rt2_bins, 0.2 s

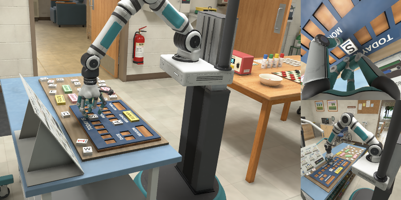R 591 130 57, 0 0 -100, 99 13 0, 50, tips 0 -45 146, -20 7 93, 16 21 147, -16 21 147, 13 4 122. Base. Camera 806 1489 684, -33 -87 -37, -94 33 7

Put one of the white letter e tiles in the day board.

0 138 102 136 128 128 94 174 128 127 128 128 128 128 128 128 128 128 128 128 128 128 128 128 128 128
